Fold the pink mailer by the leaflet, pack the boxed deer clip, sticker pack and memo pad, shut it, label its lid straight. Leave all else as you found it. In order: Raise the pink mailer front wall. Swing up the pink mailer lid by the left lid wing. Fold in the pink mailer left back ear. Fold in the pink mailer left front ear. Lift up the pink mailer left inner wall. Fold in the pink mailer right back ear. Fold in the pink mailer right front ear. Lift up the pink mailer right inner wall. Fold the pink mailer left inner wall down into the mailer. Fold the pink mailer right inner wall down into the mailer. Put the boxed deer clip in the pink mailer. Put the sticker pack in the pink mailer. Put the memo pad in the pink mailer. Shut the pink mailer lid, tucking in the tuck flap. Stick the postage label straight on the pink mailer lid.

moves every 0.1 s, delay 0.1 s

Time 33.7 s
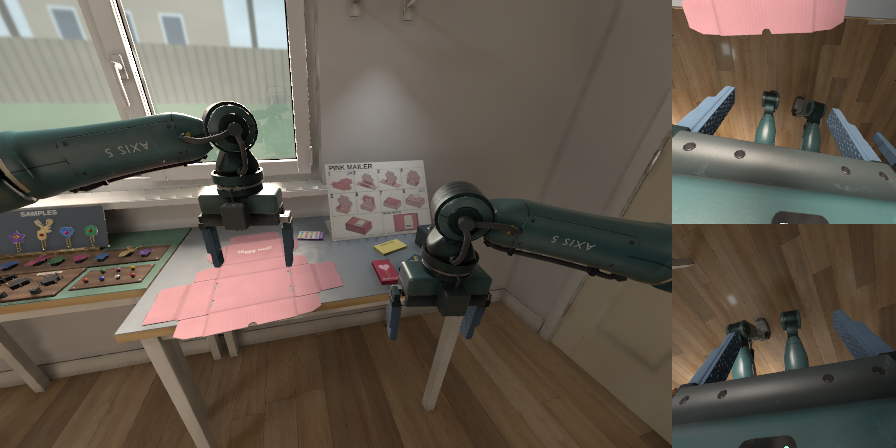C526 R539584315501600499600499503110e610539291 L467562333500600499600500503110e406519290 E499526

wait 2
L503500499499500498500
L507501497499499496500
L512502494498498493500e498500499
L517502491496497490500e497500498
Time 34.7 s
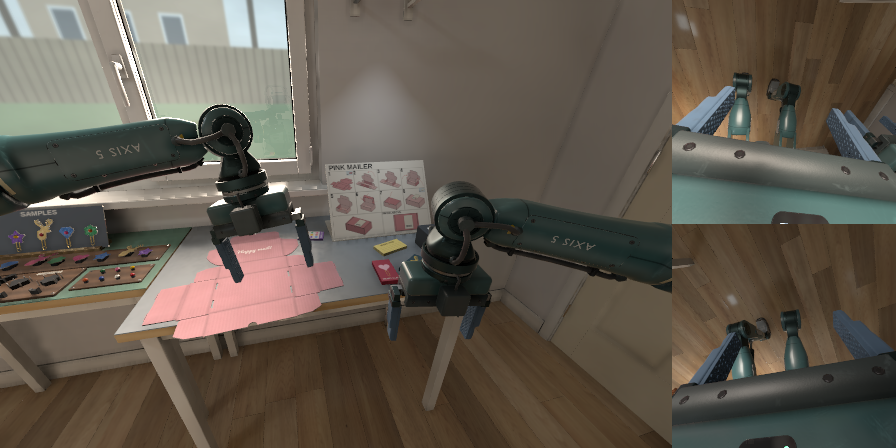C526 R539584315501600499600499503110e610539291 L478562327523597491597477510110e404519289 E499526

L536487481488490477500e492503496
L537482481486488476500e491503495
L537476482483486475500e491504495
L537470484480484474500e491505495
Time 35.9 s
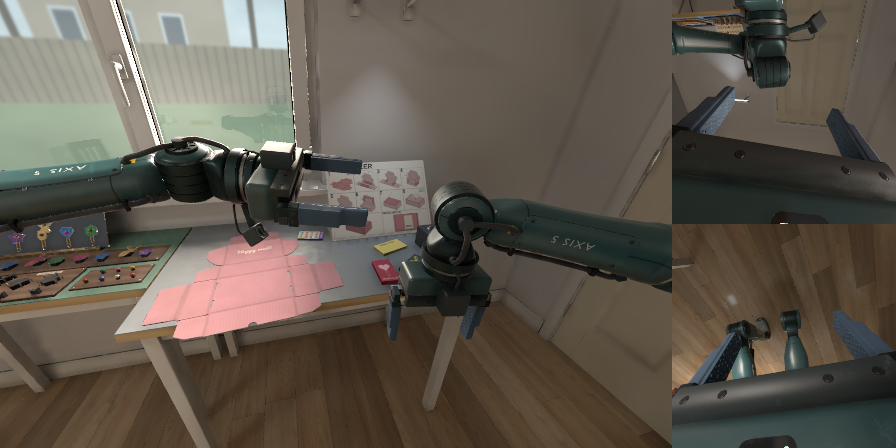C526 R539584315501600499600499503110e610540291 L511523324600506503497485599110e392524282 E499526

L481489542455472481500e490504491
L476500541454472483500
L472512537454472485500
L469521531454472486500e492503492
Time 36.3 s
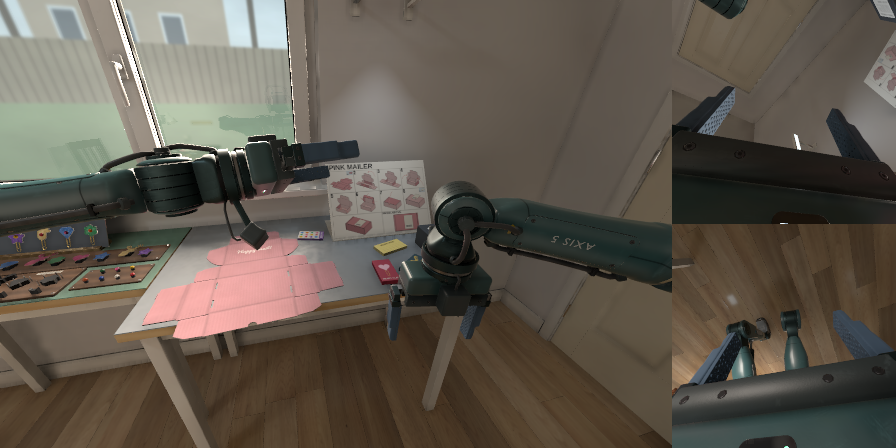C526 R539584315501600499600499503110e610539291 L502520341589497545463553577110e388525278 E499526

L467531523455473488500
L466541514455474490500
L466546503457474492500
L466550492458474494500e494502493
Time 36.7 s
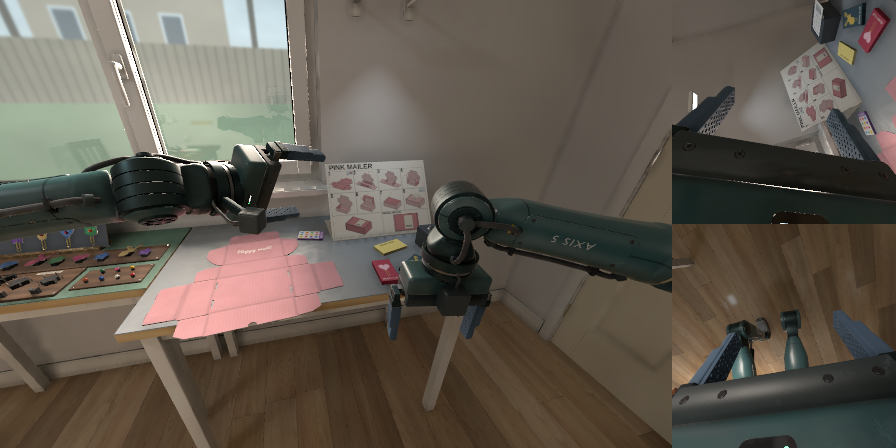C526 R539584315501600499600499503110e610539291 L488534349567524570458590510110e385525275 E499526

L466551482459475496500e495503494
L467550473461477499500
L469546466463479501500
L470542460465480503500
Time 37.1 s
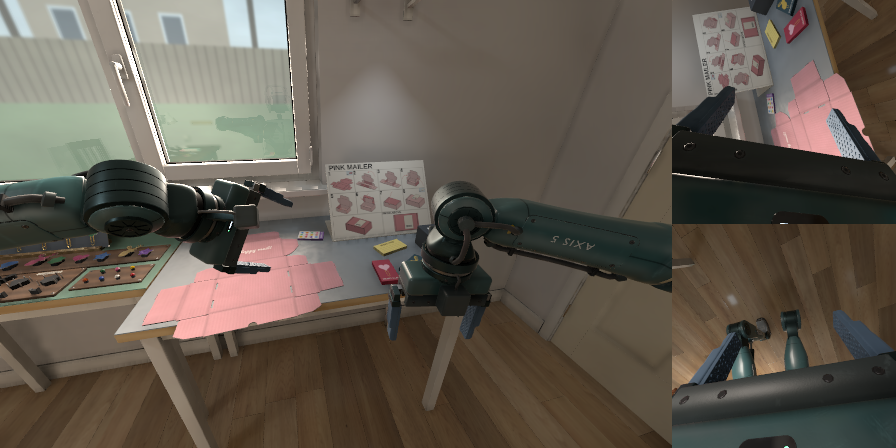C526 R539584315501600499600499503110e610539291 L474555340544562565470578445110e383526271 E499526

L472537456468481505500
L473531454471483507500
L474525454473485508500
L476519456476487508500
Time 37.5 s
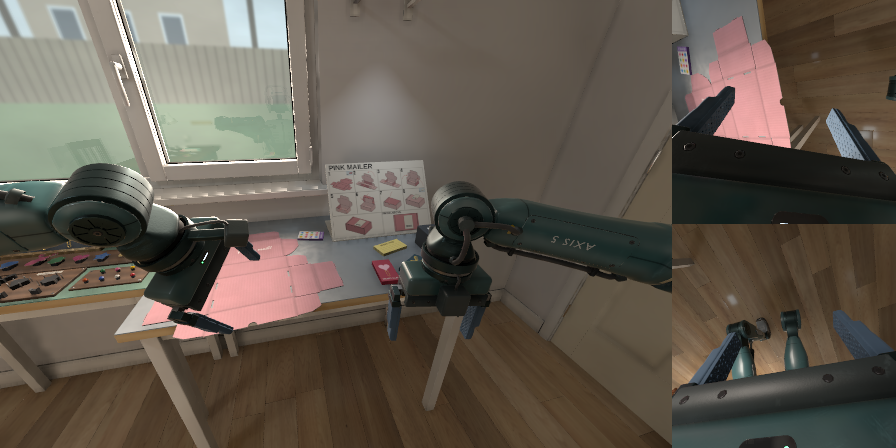C526 R539584315501600499600499503110e610539291 L462570321523589539486543411110e381526268 E499526

L479513459479489508500
L481509463482492508500e498503498
L483506468485493507500
L486504474488494507500
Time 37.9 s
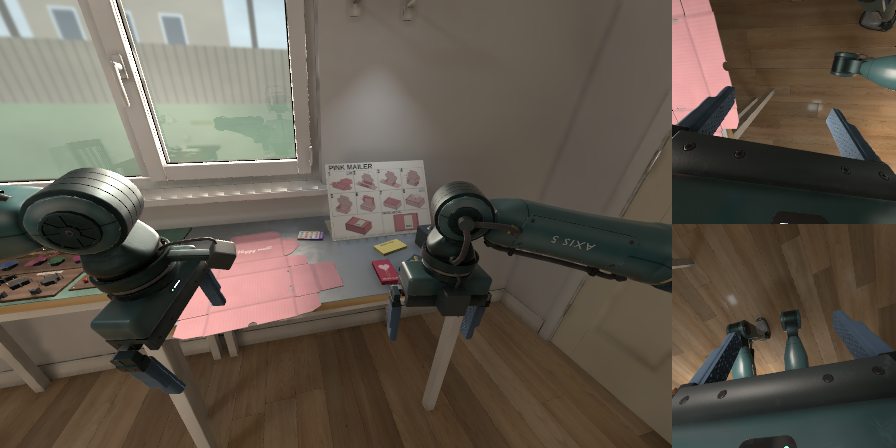C526 R539584315501600499600499503110e610539291 L453575303509599514497514401110e379526266 E499526

L489502479490496506500
L492501484492497504500
L494501490495498502500
hold
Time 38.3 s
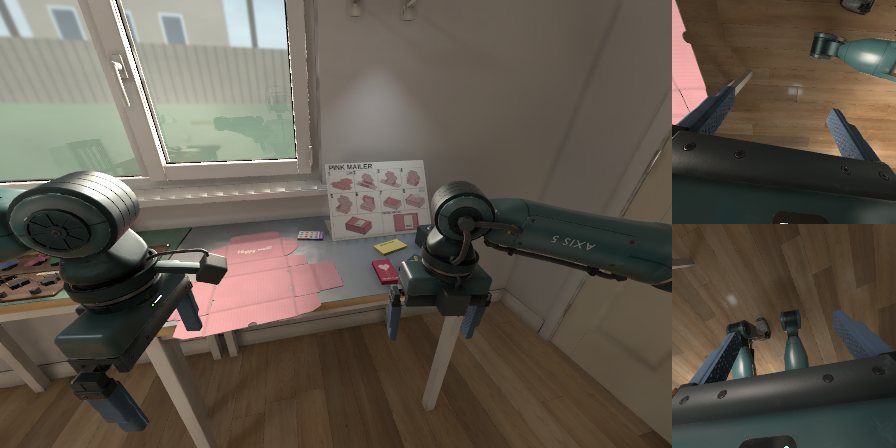C526 R539584315501600499600499503110e610539291 L448576295501600500504500400110e379527265 E499526

L499500499500500501500
hold
hold
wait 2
R498501498499501501500
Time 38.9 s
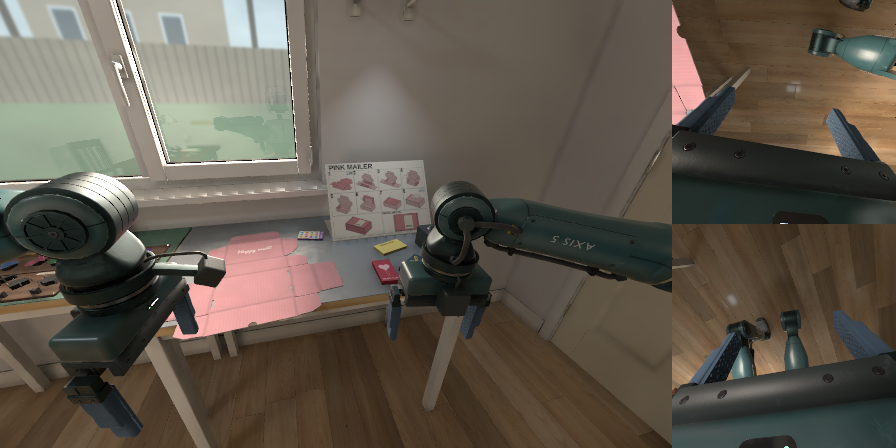C526 R539584315501600499600499503110e610539291 L448576294500600500504500400110e379526265 E499526

R496501495498502502500
R493502492496503504500e501499499
R490503488494505505500e501498499
R488503484492507506500e501499499
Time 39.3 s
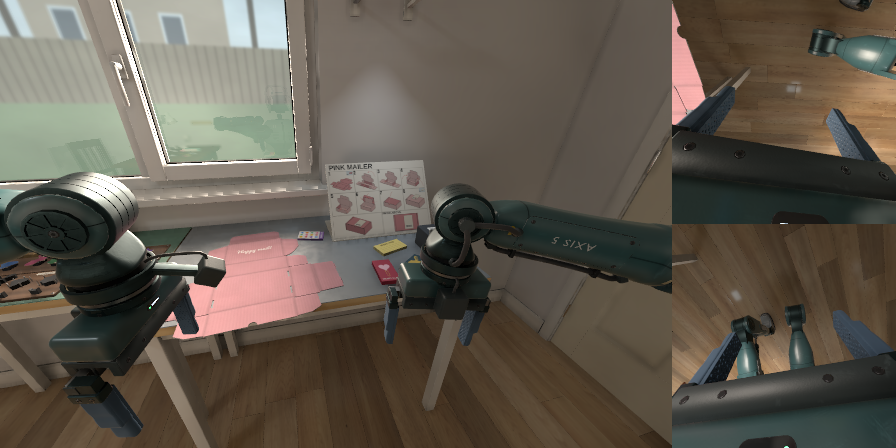C526 R537585313496600495600504499110e610540291 L448576294500600500504500400110e379526265 E499526

R485502481489509508500e500499499
R482501478487511509500e501496498
R479499475485513509500e502496498
R477496472482515510500e502499498
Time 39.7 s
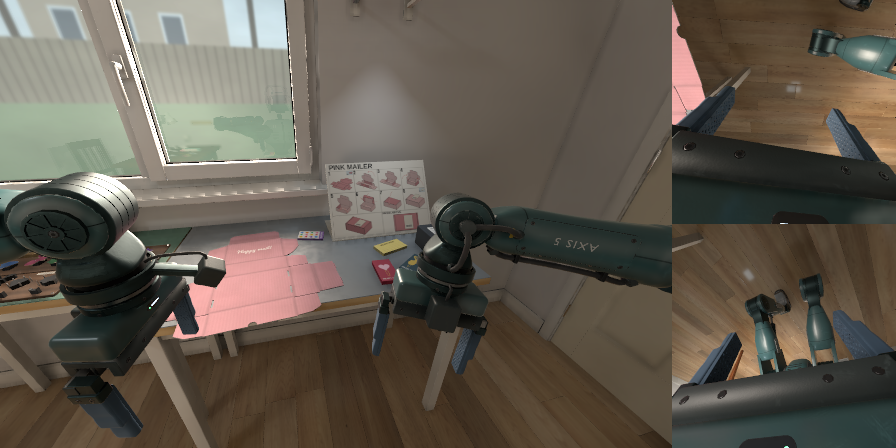C526 R530585304484597480598513483110e610538291 L448576294500600500503500400110e379526265 E499526

R475493470479518510500e504500497
R473490470477521509500e503497497
R472485472474523508500e503496497
R471480474470525508500e502497497
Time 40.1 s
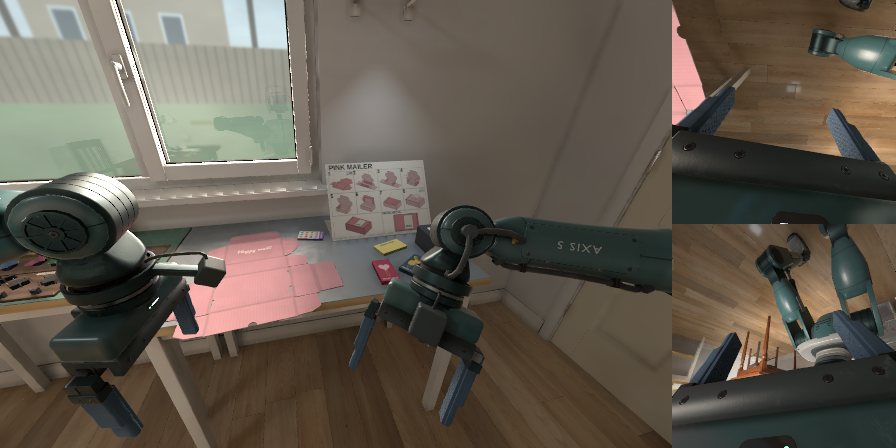C526 R519582291463584459586515452110e611538290 L448576294500600500503500400110e379526265 E499526

R470477477467528506500e504497496
R470473483464530504500e504498496
R470470490461531503500e504498496
R472470499458532501500e504499496
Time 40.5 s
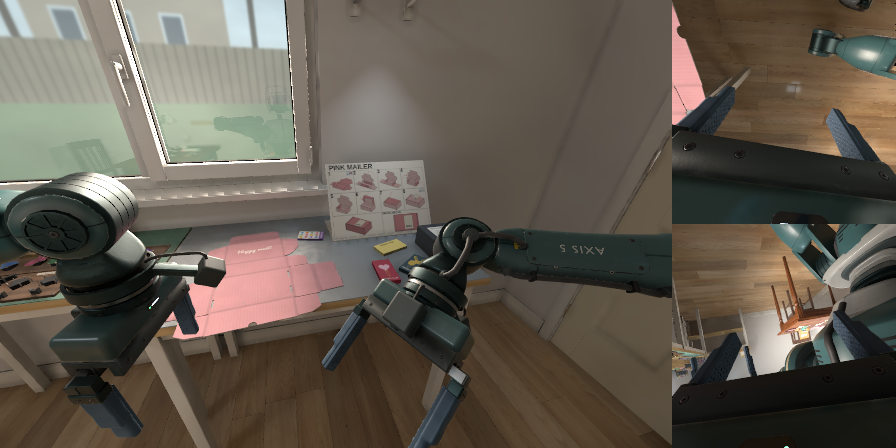C526 R505570282434551445553481418110e613536288 L448576294500600500503500400110e379526265 E499526

R473470508455534500500e504497495
R475470519454535500500e505497494
R478471533454536500500e505497494
R482472545458537502500e505497494
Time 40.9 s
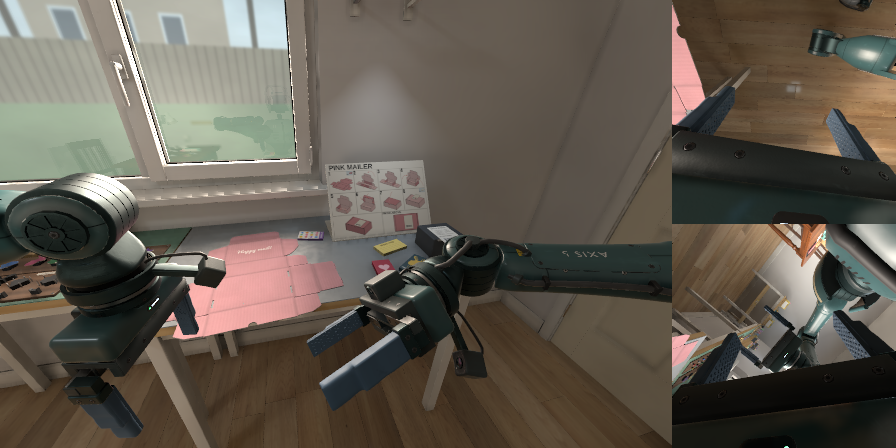C526 R495559288412523458516433428110e614535287 L448576294500600500504500400110e379526265 E499526

R488474554464538504500e504496494
R496477559470537504500e505498494
R505483560474536503500e507499493
R513490557475536501500
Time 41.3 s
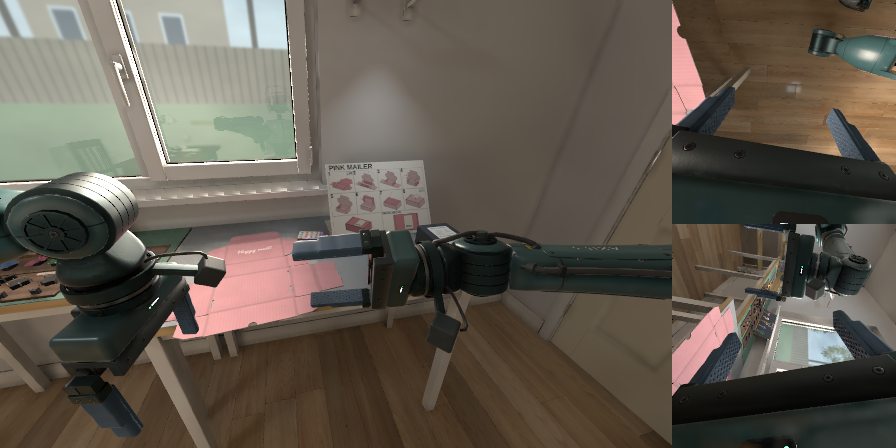C526 R492548314401509509489404475110e616533284 L448576294500600500504500400110e379526265 E499526

R521499551475535499500e504496493
R527507543475533497500e504497493
R531515534474530495500e505498493
R534521525473528494500e506498493
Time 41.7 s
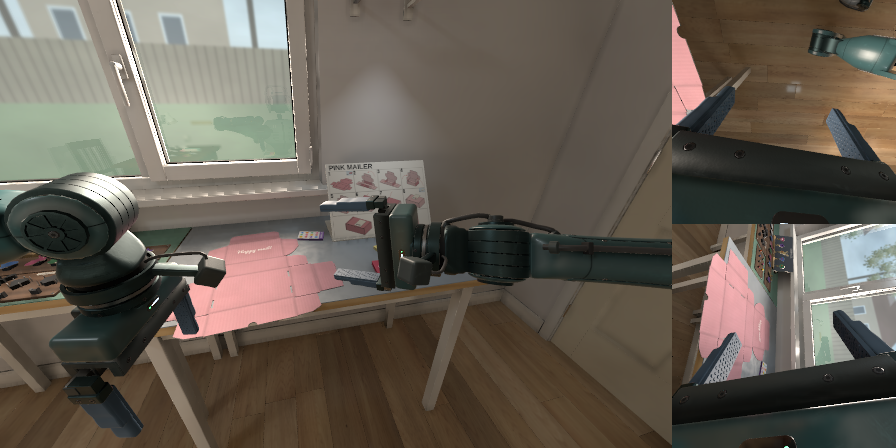C526 R500549331413522545483403514110e618531281 L448576294500600500503500400110e379526265 E499526

R536526515473526492500e505498494
R538529504473524491500e503497494
R537530494474522490500e504497494
R537529486474520489500e502497495
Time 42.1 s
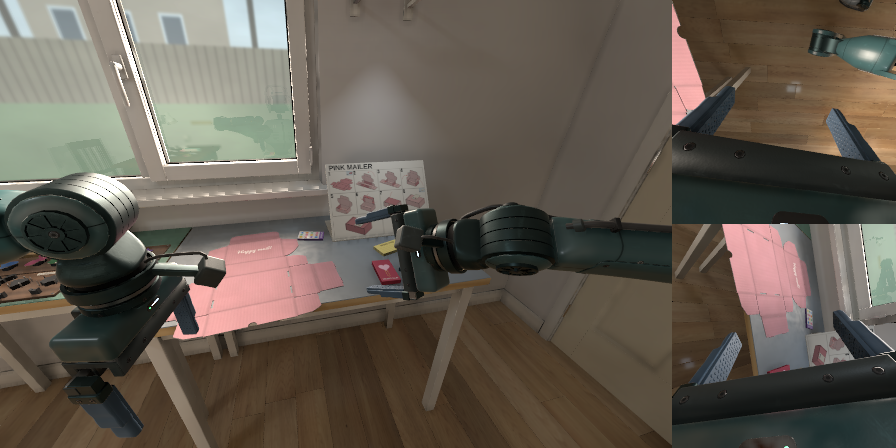C526 R515561336438552558485419557110e620530278 L448576294500600500503500400110e379527265 E499526

R535528479475517488500e503497495
R534524473476514488500e503496494
R532520469477512488500e502497495
R530517466478511488500e502498496
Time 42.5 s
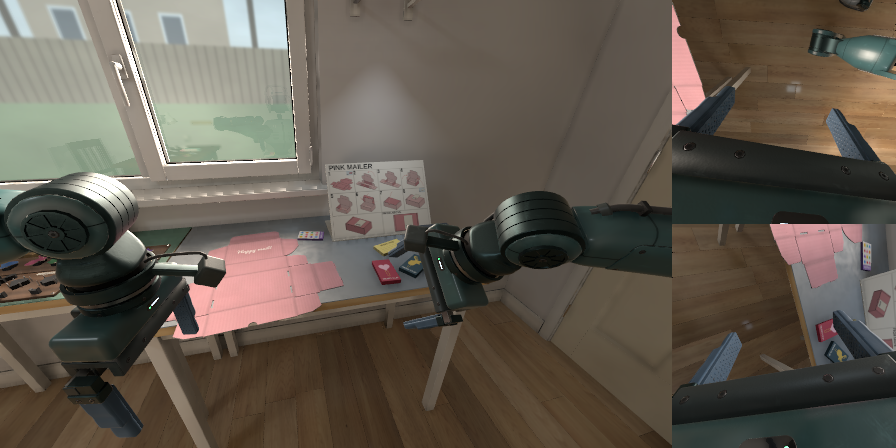C526 R530572327462580546490447584110e622529276 L448576294500600500503500400110e379526265 E499526

R528513466480509488500e501498497
R526509466481506488500e502498497
R523506468483505489500e501498498
R521503471485504490500e501499498
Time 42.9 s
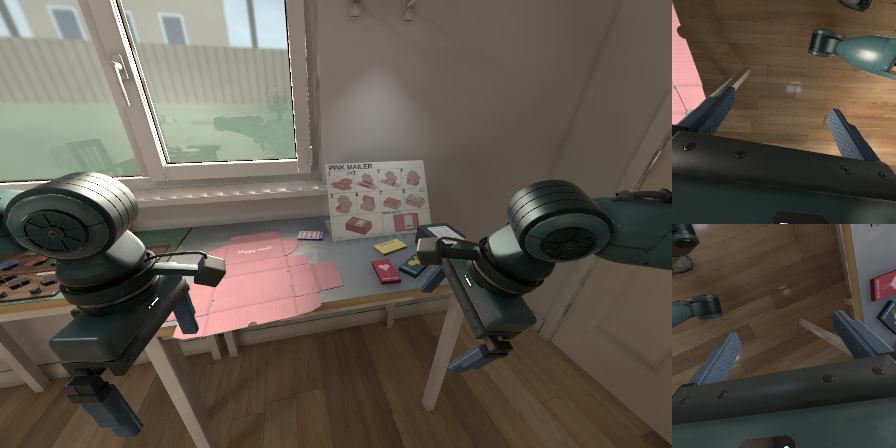C526 R542576312482595524494475597110e623528274 L448576294500600500504500400110e379526265 E499526

R518501474487503491500
R516499477489502493500
R513498480491501494500
R510499484493501495500
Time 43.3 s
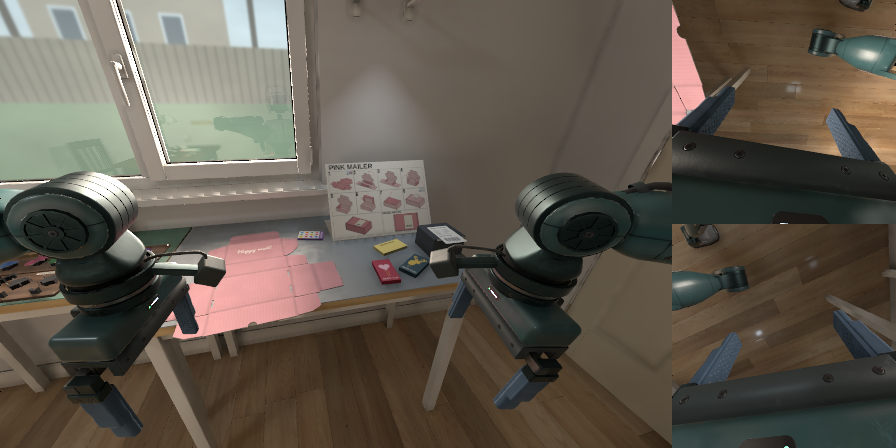C526 R550576301494600507496493600110e624528272 L448576294500600500503500400110e379526265 E499526

R507499489495501496500
R505499493496500497500
hold
hold
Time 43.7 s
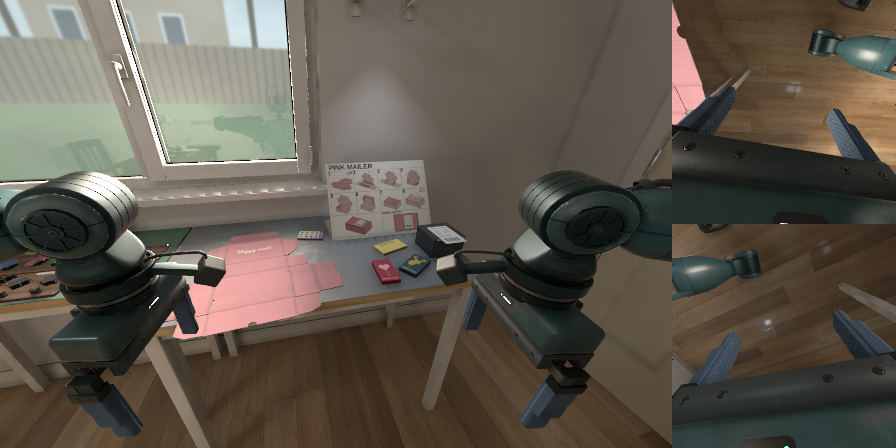C526 R553576297500600500496500600110e624528272 L448576294500600500503500400110e379526265 E499526

hold
B503501502
B510502506
B521504511
B532506517
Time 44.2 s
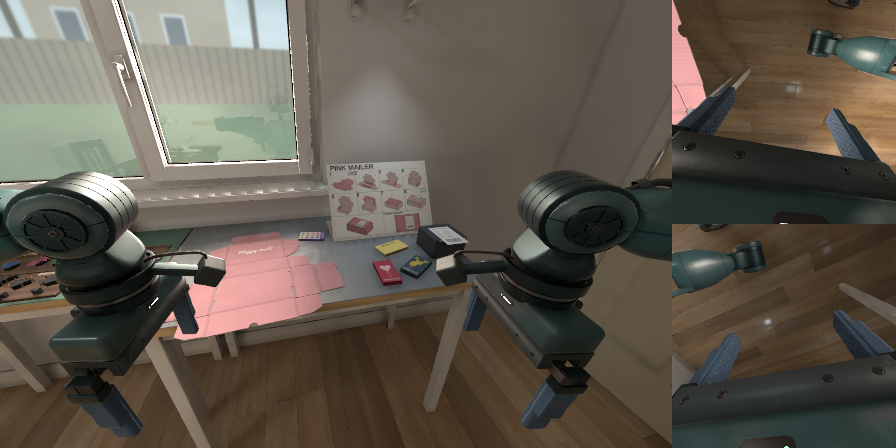C526 R553576297500600500496500600110e623528272 L448576294500600500503501400110e379526266 E499526

B542508523
B550509528
B557511531
B562513534
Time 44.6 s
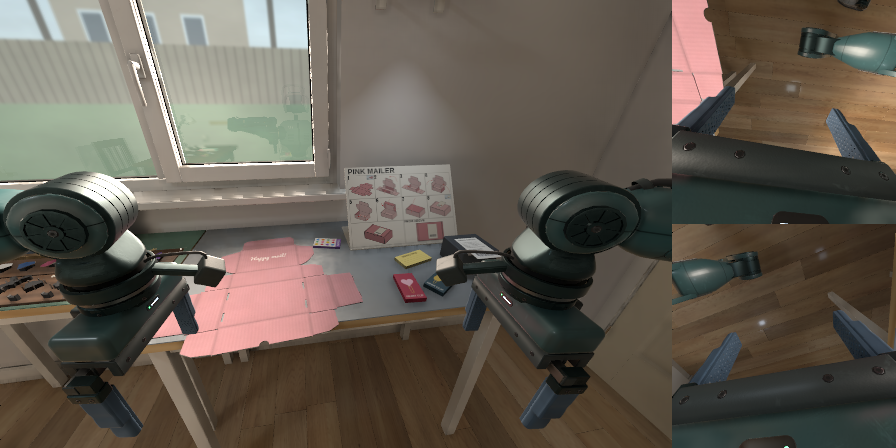C526 R553576297500600500496500600110e624527272 L448576294500600500503500400110e379526265 E499526

B565514536
B567514537
B567514537
B565513536
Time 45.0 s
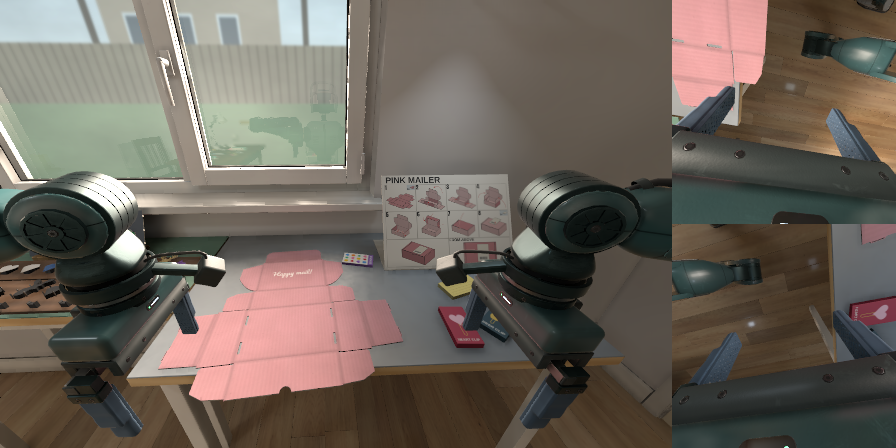C526 R553576297500600500496500600110e624527272 L448576294500600500504500400110e379526265 E499526

B561513535
B556512532
B550510528
B542508523
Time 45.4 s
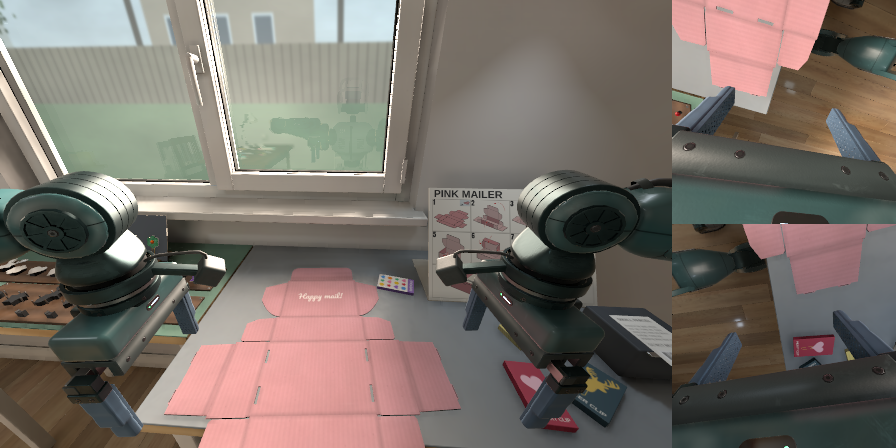C526 R553576297500600500496500600110e624527272 L448576294500600500504500400110e379526265 E499526

B533506518
B523504513
B512502507
hold
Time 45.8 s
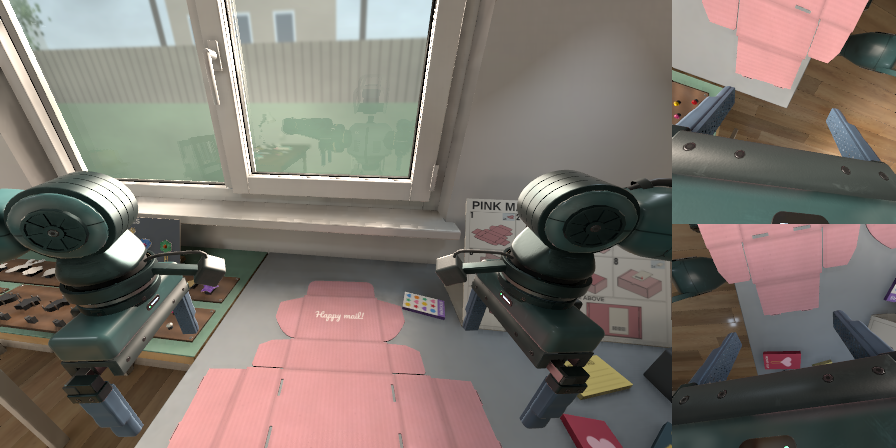C526 R553576297500600500496500600110e624527272 L448576294500600500503500400110e379526265 E499526

hold
hold
hold
hold
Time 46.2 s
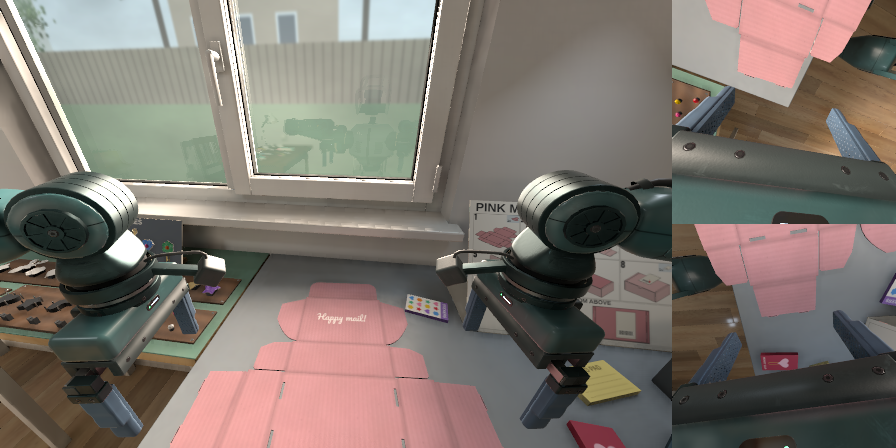C526 R553576297500600500496500600110e624527272 L448576294500600500504500400110e379526265 E499526

E494508
E478531
E459557
E447573
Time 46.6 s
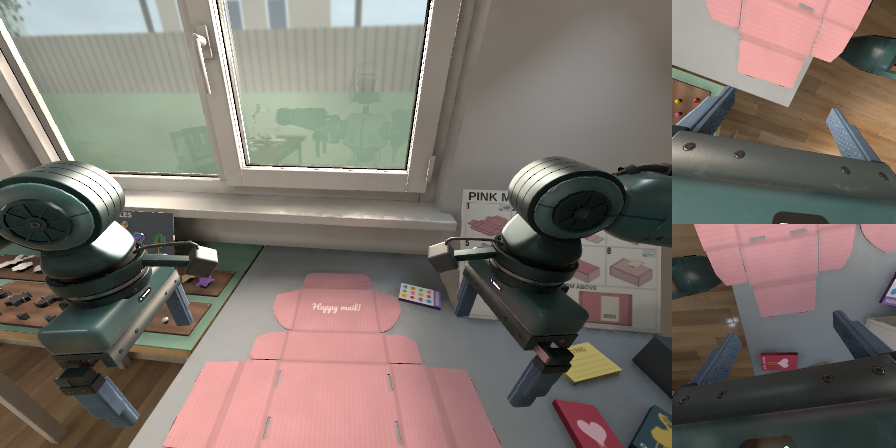C530 R550574300500600500492500600110e621526278 L445574292500600500508500400110e377525260 E496530

E452566
hold
hold
hold
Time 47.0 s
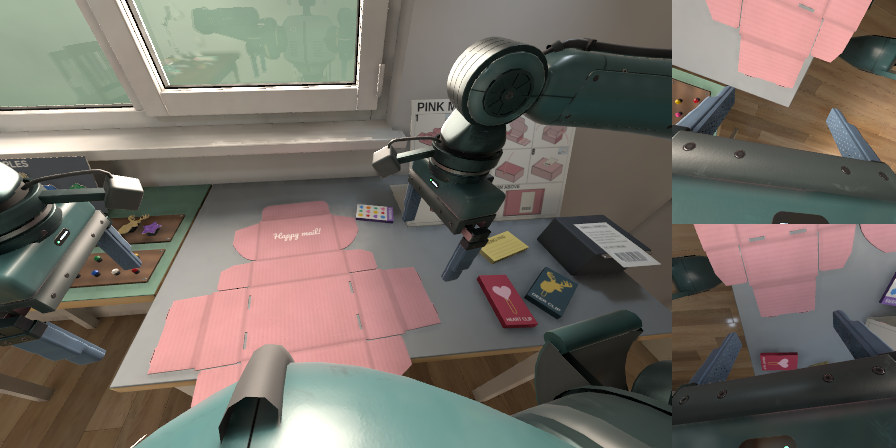C544 R535569309500600500474500596110e610520301 L434569283500600500526500403110e373519239 E486544

hold
hold
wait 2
R480517501499502503460 L516514510500501498460
R459535501499503506460 L532527521501502495460
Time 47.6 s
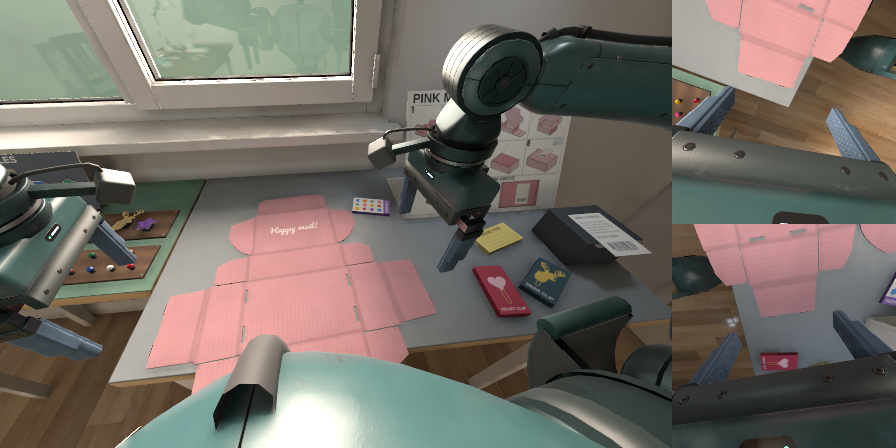C545 R535568310500600500473500596110e609520302 L434568282500600500527500404110e373519238 E485545

R450543502498504508460 L539534526501503494460
R450542501498504508460 L539533525502503494460
R452544501499504508460e465515525 L540532524502503493461e519509539
R457546502499503508468e468518521 L539533525502503493500e521511537
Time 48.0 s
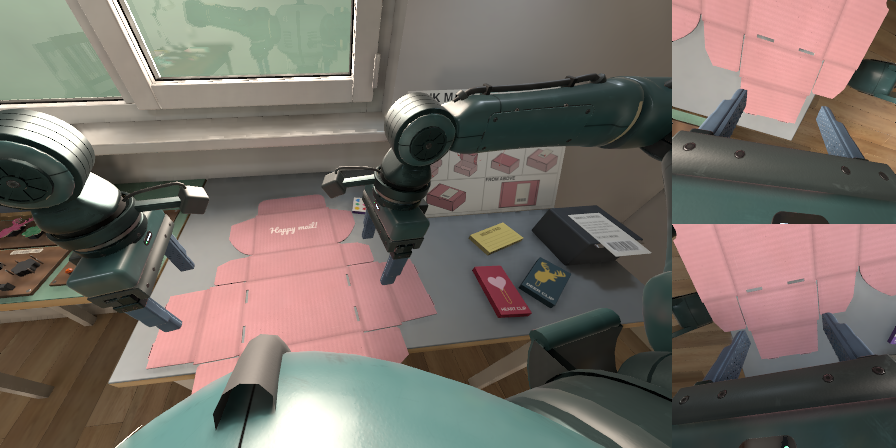C545 R516584310491600497478500598082e596524313 L448581292507600501523500403080e379521254 E485545

R472543501499502505500e478520514 L537536524502503494500e522516536
R488537500e489519508 L532538520502503495500e521520531
R497522500500501501500e496511503 L520537512
R499509500 L508533505501500498500
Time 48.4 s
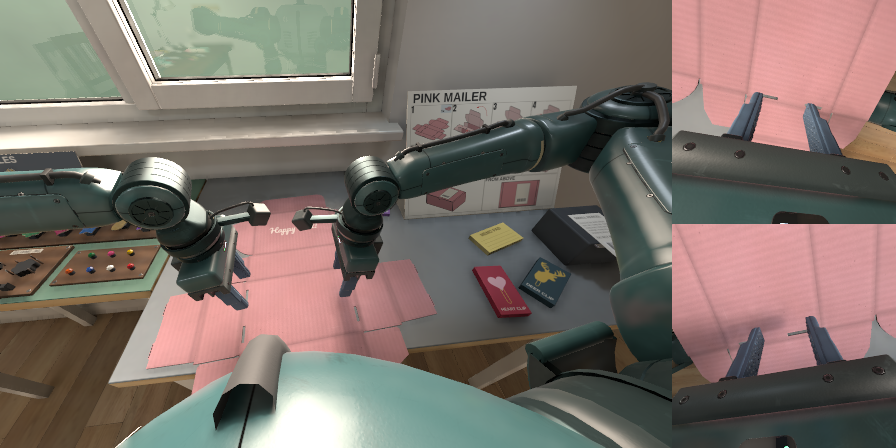C545 R504602310484599496481501598050e586532320 L463596301515599503519500402050e388527269 E485545

R500507500 L501525502
R501511500 L500518501
R501512500 L500513500
R501509501 L499511500
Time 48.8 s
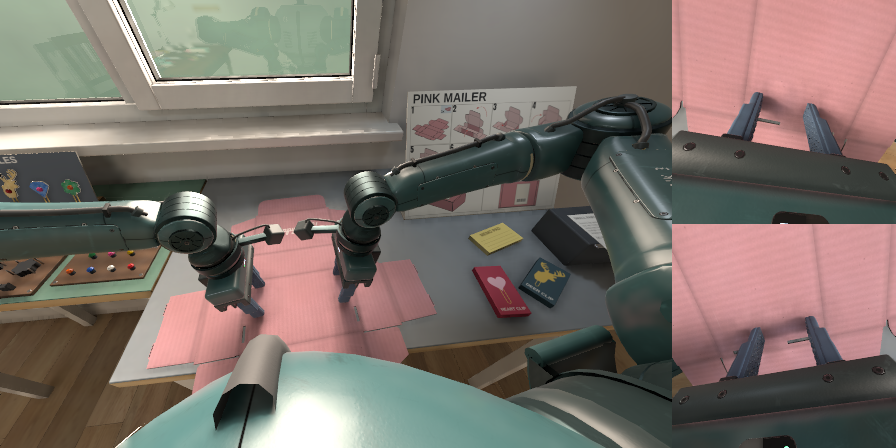C545 R504607310483599496482501598050e586534320 L465607303517598503519500402050e389534271 E485545

R499509506500499500500 L498511504
R497509513500498500500 L496511509500498500500
R495509522501496500500 L494511516500497500500
R493510528501496500500 L492511522501496500500
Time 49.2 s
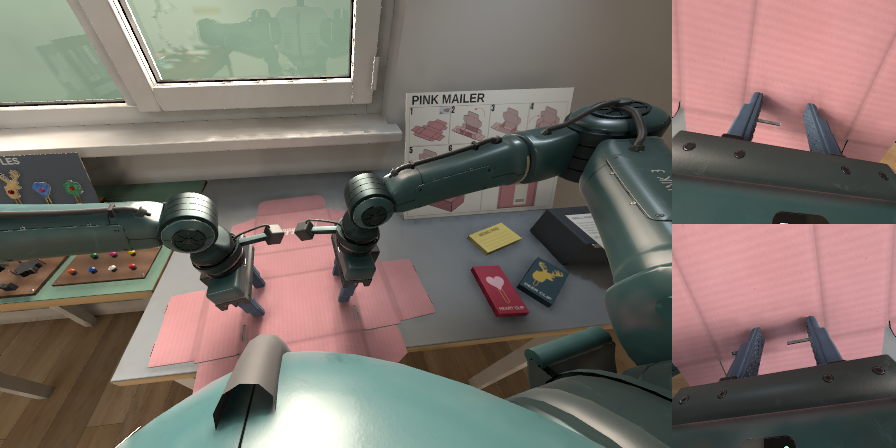C545 R503607312483598496480501598051e585535322 L465607304517598503520499402050e389535273 E485545

R492510530501496500500 L491512524501495501500
R492510531501496500500 L491511525501495501500
R491510531501495500500 L491511525501495501500
R492510529500496500500 L492511524501495500500e504502504
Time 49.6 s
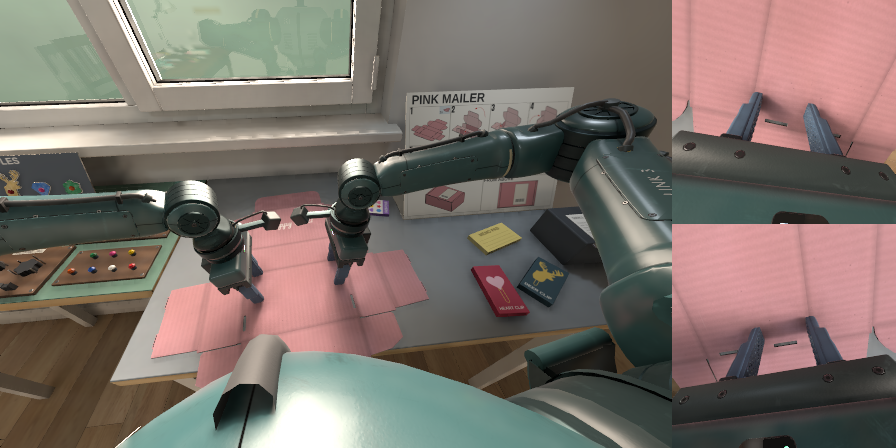C545 R500607322484599495474501597051e582535323 L463607311517599503525499403050e390535273 E485545

R493510526500497501500e491502503 L493511521501496500500
R495510520500497501500 L494511517501497500500
R497510514 L495511512501498500500
R499508508 L497510508
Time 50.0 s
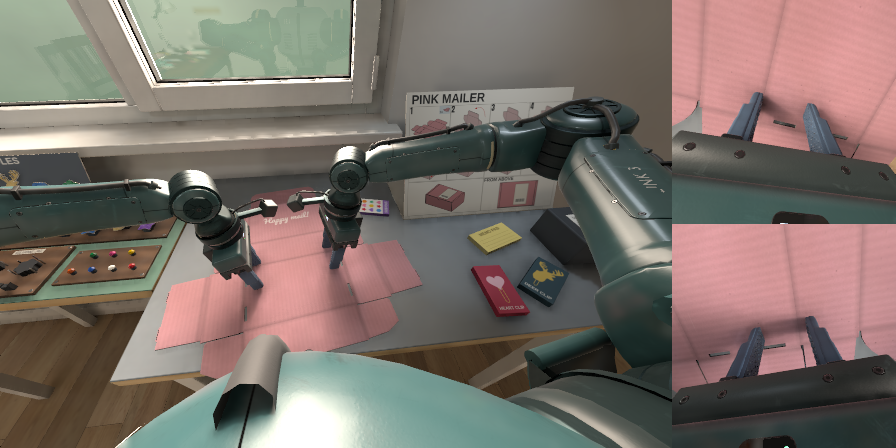C545 R497607331484598494469501595050e579535324 L461607318517598504530499405049e391535275 E485545

R499503505 L498504505
R498494504 L499496502501500501460
R497478501499502505500 L503481484500501503460
R492464496498503511500 L510467462499501504460
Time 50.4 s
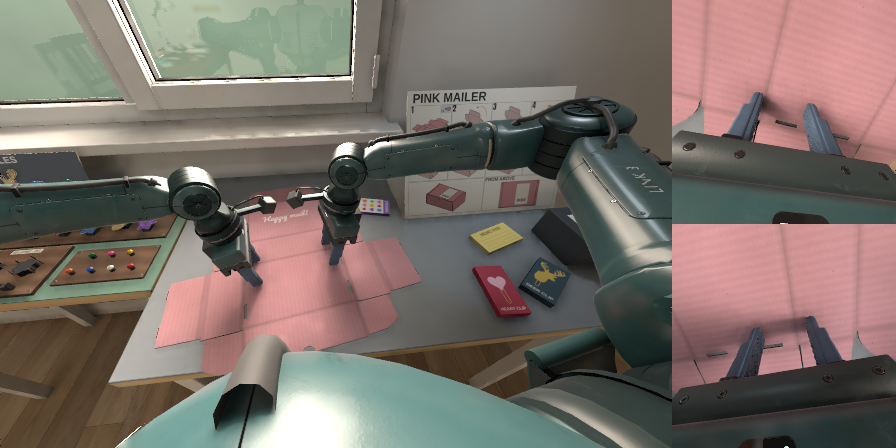C545 R497606331484598494469501595050e579535323 L460607318516599504531499405048e391534273 E485545

R480468494496503515500 L521473449499498506461e505476501
R465480494495502516500 L531488447498495506500e519480513
R456489496495501515500 L537496446497493506500e530484522
R455493495496500514500 L538498447497492506500
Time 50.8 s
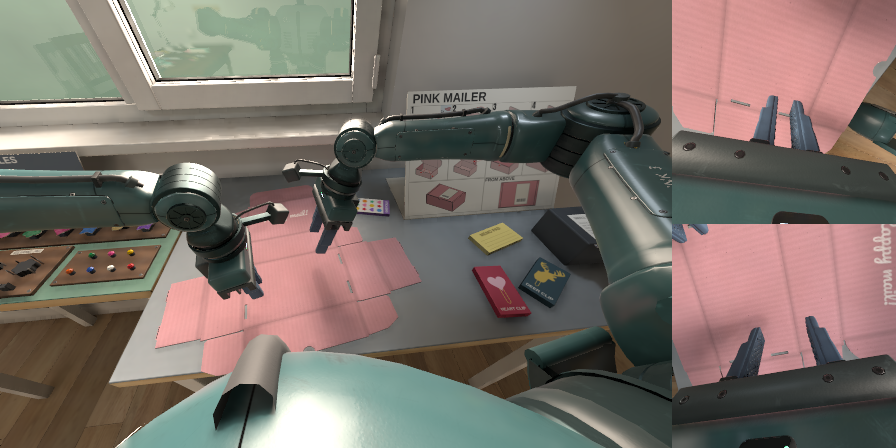C545 R489594330465593490473500596050e582534322 L468597300509600503533500406012e394525275 E485545

R461495496497500512500 L532499454497493505500
R470497497498500510500e486508504 L524499465498494504500
R483498498499500506500e492503502 L514499481
Re499500500 L505500493
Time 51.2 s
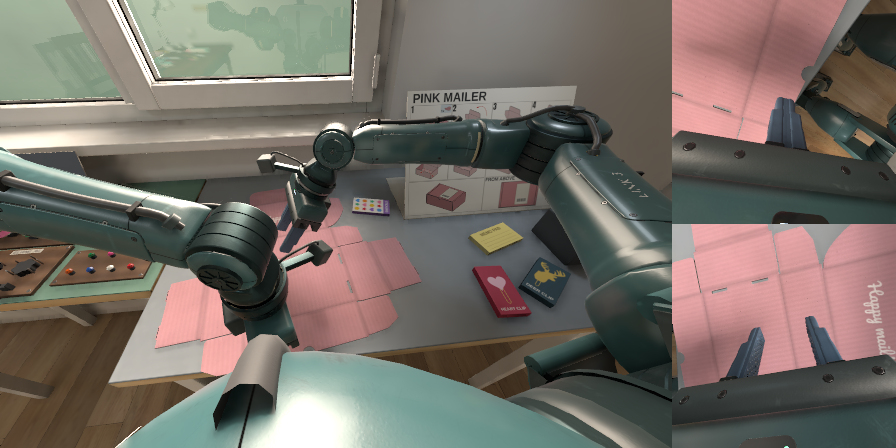C545 R472591328449585485473500596050e574538324 L482596281501600501543500410000e409521284 E485545

R499501500 L501501499499500500500
hold
L500500501
R501503499
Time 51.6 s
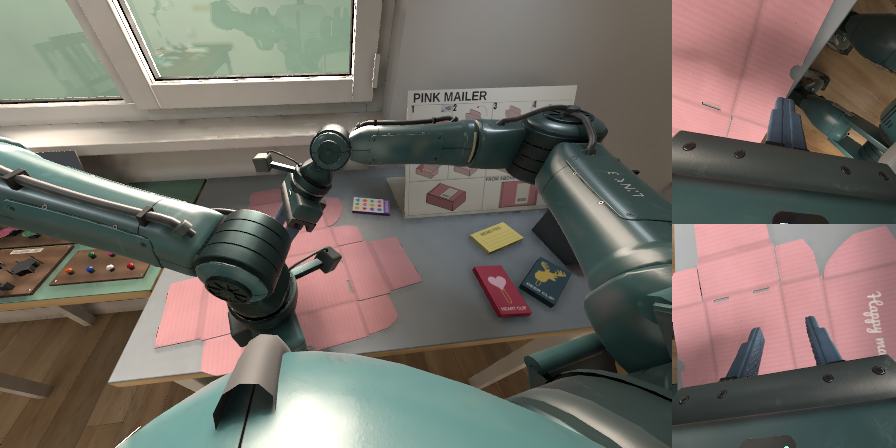C545 R471591328448584485473500596050e574538324 L483595279500600500544500410000e411521285 E485545

R502514492
R504526486
R504528485500501500500
R503523488
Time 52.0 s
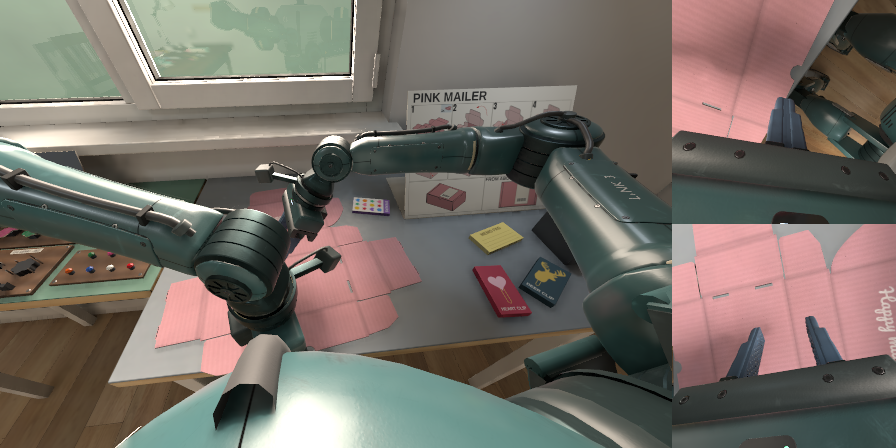C545 R471596324448584485473500596050e575541324 L483595279500600500544500410000e410521285 E485545

R502519493
R501515498
R501511500e499502500
R500507502
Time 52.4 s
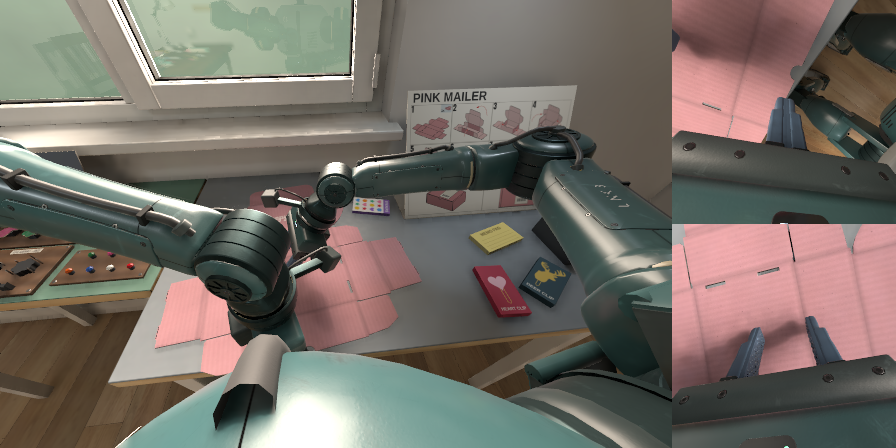C545 R472605321448584486474500596050e575545324 L483595279500600500543500410000e410521285 E485545

R498505509
R496505517
R495505522
R496505522
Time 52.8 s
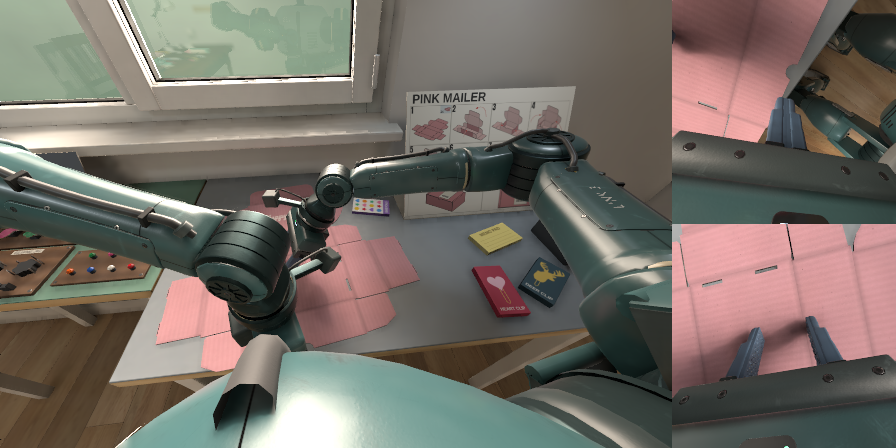C545 R471606325447584485473501596051e573546324 L483596279500600500544500410000e410521285 E485545

R498509514
R500512505
R501513502
hold
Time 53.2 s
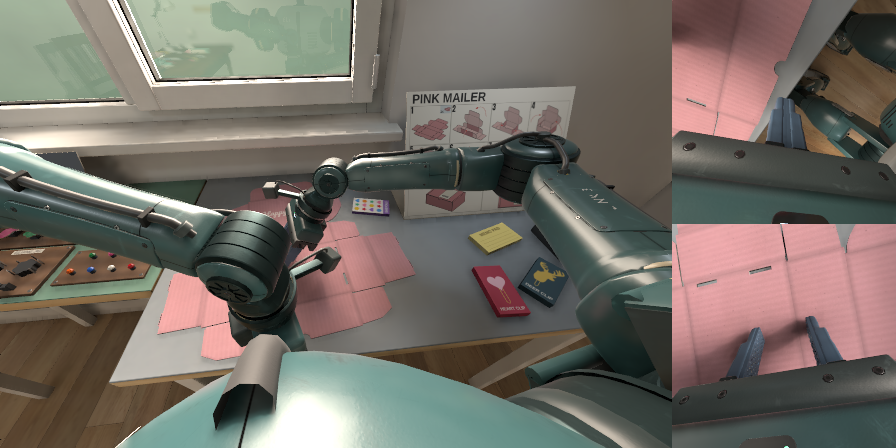C545 R470606329447583485473500596051e572547325 L483596279500600500543500410000e410521286 E485545

hold
L499512500494501498500
L497522499489501497500
L497524500488501497500
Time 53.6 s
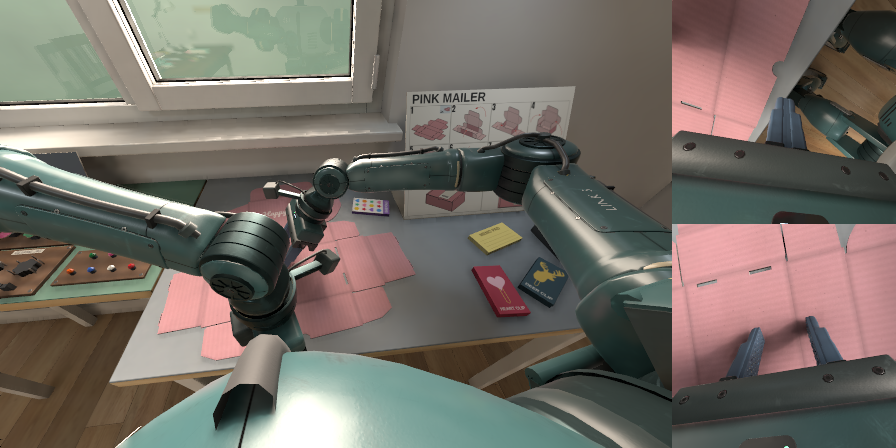C545 R470606329446583485473500596051e572547325 L483599279501600495543495410000e409523286 E485545

L498519500491501497500
L499515500495501498500
L499512500
L500512501
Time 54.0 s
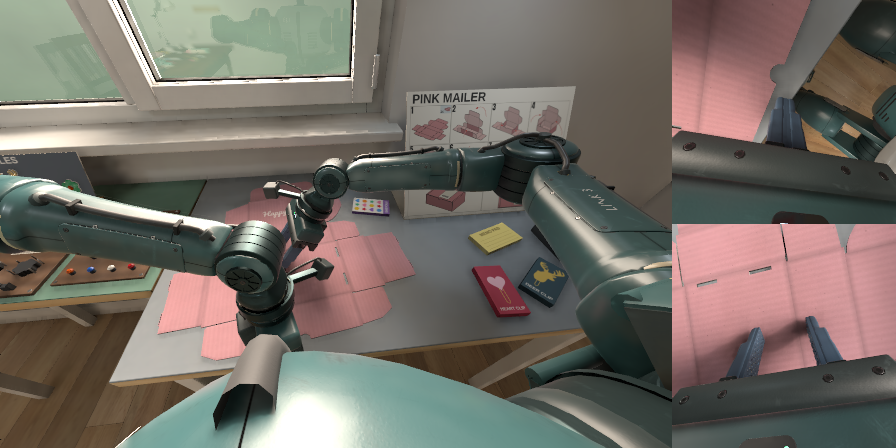C545 R470606329446583485473500596051e572547324 L482607278505599484541484410000e407532286 E485545

L500511501
L500509501
hold
hold
R502517501 L499507505
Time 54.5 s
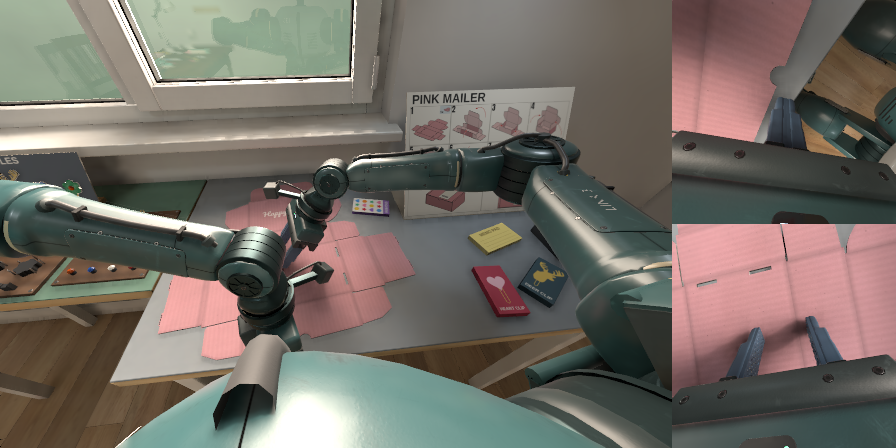C545 R470606330446583485473500596051e572547325 L482608279505599485541484410000e407533286 E485545

R502519501 L498504509
R502520500 L497504515e501498500
R503520499 L495504519
L496504516
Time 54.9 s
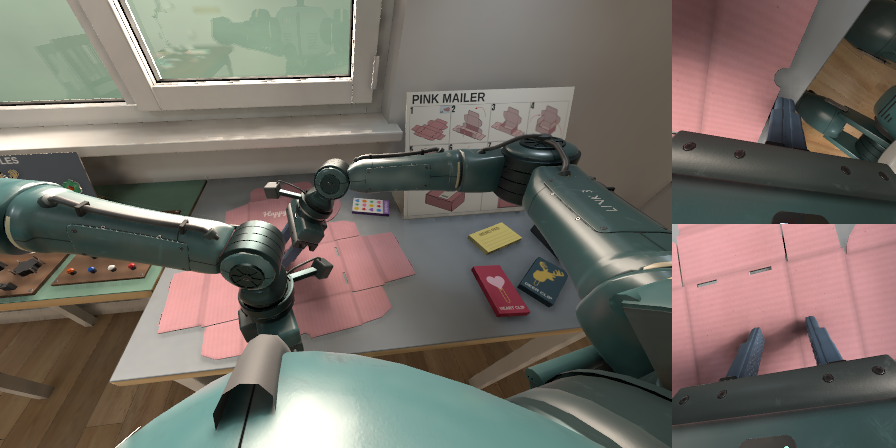C545 R470606330446583485473500596051e573547325 L482607281505598483540482410000e406533286 E485545

hold
hold
hold
L497500510
L497497508
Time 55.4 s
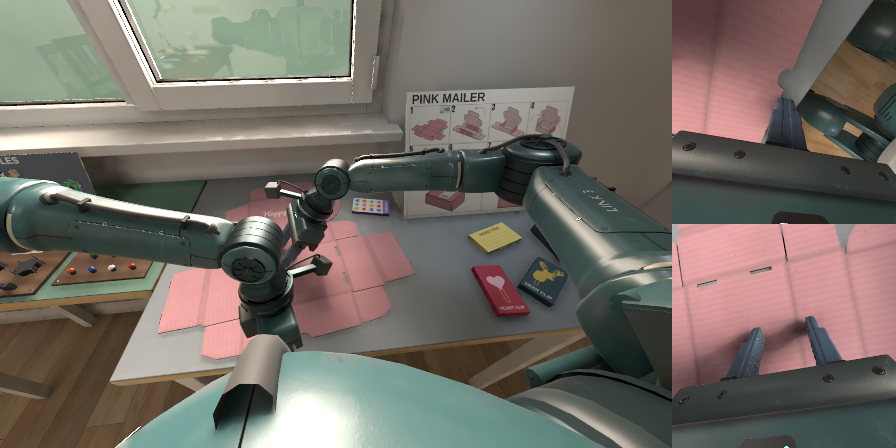C545 R470606330445582485474500596050e573547325 L482607281505598481540481410000e406533286 E485545

L498493507
L498490506
L498489508504499501500
L498487510506499502500
